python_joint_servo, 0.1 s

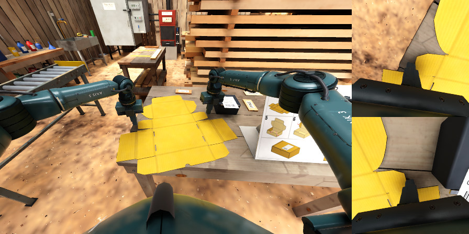R joints 95 24 -113 51 -73 77 -164, 615 -236 35, 0 1 -100, 14 -99 -1, 0. L joints 88 28 -96 72 -90 83 -128, 561 165 35, 0 1 -100, 13 -99 -1, 0. Torso joints 314. Base. Camera 113 -7 450, 75 -6 -66, -9 -100 0
right.servo_j([1.656, 0.422, -1.973, 0.893, -1.266, 1.336, -2.861])
right.gripper.move(0.000)
left.servo_j([1.544, 0.485, -1.681, 1.258, -1.565, 1.452, -2.240])
left.gripper.move(0.000)
torso.move(0.314)
base.move(0.000, 0.000, 0.000)

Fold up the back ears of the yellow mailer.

right.servo_j([1.619, 0.423, -1.972, 0.868, -1.273, 1.309, -2.883])
left.servo_j([1.513, 0.499, -1.690, 1.260, -1.581, 1.418, -2.249])
